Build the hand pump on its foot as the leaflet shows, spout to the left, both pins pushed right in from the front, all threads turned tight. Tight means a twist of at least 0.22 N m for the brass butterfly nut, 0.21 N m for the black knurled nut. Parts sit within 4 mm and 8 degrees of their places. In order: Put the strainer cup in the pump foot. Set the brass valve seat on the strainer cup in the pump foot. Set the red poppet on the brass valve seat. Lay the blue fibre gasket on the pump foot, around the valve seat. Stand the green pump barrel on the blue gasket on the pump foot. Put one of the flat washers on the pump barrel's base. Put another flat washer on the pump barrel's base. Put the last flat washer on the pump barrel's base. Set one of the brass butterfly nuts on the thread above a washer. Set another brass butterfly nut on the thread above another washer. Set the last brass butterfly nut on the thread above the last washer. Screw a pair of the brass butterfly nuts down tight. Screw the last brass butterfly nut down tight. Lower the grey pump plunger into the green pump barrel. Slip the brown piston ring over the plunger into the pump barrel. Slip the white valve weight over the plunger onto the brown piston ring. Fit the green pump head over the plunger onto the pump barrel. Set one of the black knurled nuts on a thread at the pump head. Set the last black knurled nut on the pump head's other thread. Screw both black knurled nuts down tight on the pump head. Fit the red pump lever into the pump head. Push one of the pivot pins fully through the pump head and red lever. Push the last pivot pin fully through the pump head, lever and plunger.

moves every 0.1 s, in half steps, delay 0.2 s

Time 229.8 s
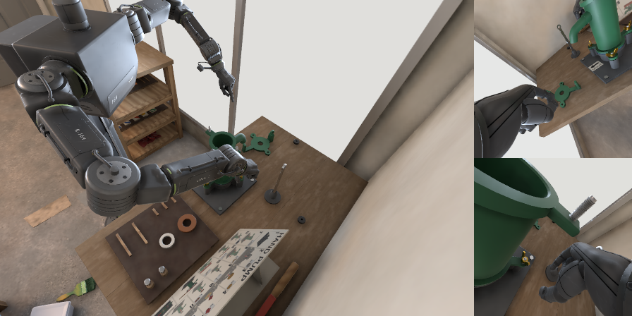C551 R516670368497600499579503562022t513515605i513562605m505537562r491534555l482533550e442603312 L496661477500600500416500554000t528435580i524411604m505466554r492469549l481468546e430594544

R526444503506548497500t500505500m500500501
R526446503505548499500t501514497i501486497m500500499r500500499l500500499
R527446502507548500500t500501500i500499500m500499500
R529448503507550500500t500499500m500500501r500500501
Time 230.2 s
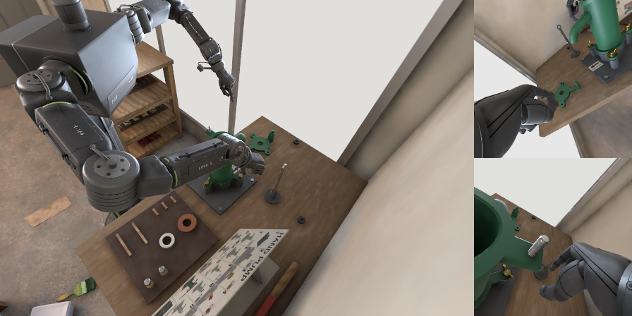C551 R521661369498600504593500538018t513518605i513559605m505537562r491534555l482533550e444598313 L496661477500600500416500554000t528435580i524411604m505466554r492469549l481468546e430594544

R531450502505548499500t499495501m500500501r500500501l501500500
R533456503506548497500
R536464502505548499500
R539470504505548499500e533488540
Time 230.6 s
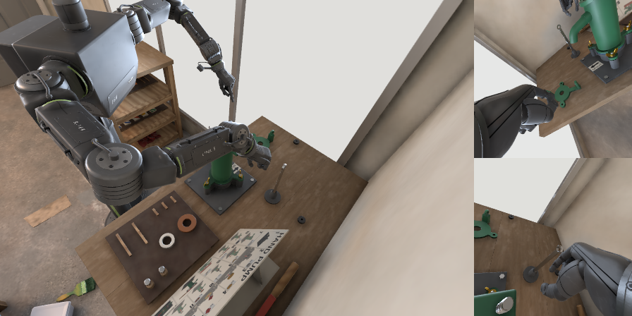C551 R526653369499600508599499514013t513521604i513557605m505536562r492534555l482533550e446595315 L496661477500600500416500554000t528435580i524411604m505466554r492469549l481468546e430594544

R544476504505548499500e534488545
R548482505506548497500
R553488505506548497500
R555494504505548499500
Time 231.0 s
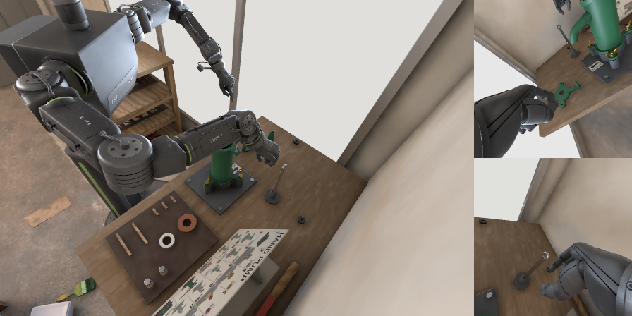C551 R533647370503599511598499483015t512520604i513558605m505536563r492534556l482533550e451593321 L496661477500600500416500554000t528435580i524411604m505466554r492469549l481468546e430594544

R557498505505548499500
R553504505505546499500
R544522504504538498500
R529534503504526498500
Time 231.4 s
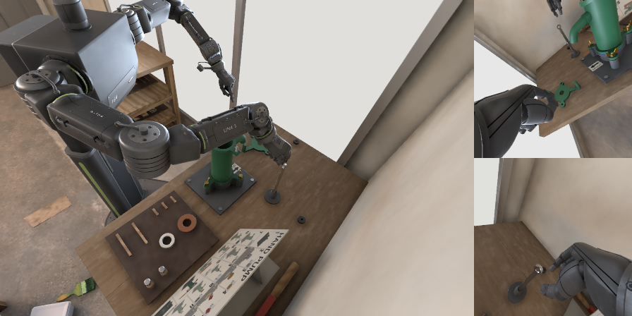C551 R542646371506599513591499459015t512520604i513558605m505536563r492534556l482533550e457594330 L496661477500600500416500554000t528435580i524411604m505466554r492469549l481468546e430594544

R513532501501514498500
hold
hold
hold
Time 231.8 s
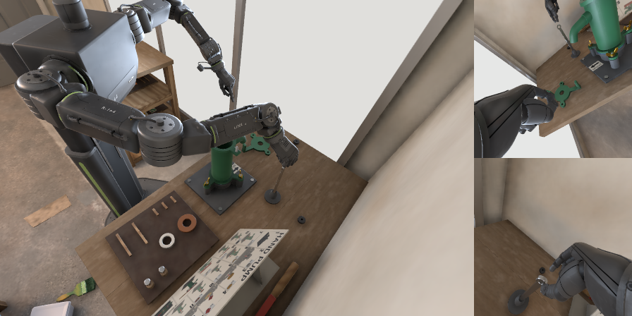C551 R550650372510599514581500441015t512520604i513558605m505536563r492534556l482533550e461597339 L496662477500600500416500554000t528435580i524411604m505466554r492469549l481468546e430594544

hold
hold
R498498499
R498502499
R501516498500502500500
